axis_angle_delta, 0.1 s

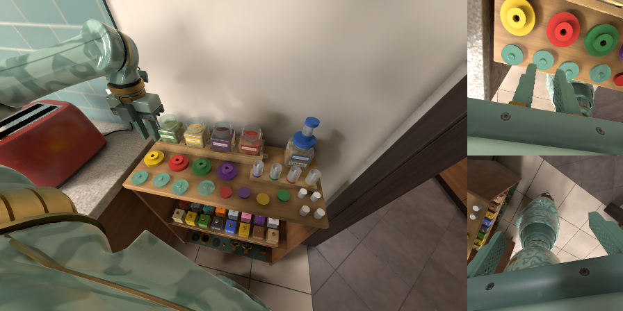R 299 -340 324, 0 -1 -100, -48 -87 1, 110. L 342 408 167, -3 2 -100, 29 -96 -2, 25. Base. Head 27 48. Camera 147 36 463, 59 31 -74, 46 -89 0

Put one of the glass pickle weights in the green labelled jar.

right position: 0.0 0.0 0.0; rotation: -0.82 0.53 -0.20 0.1
left position: -0.3 0.6 -0.6; rotation: -0.45 -0.75 -0.48 1.4
base: 0.0 0.0 0.0
head: -0.1 0.0
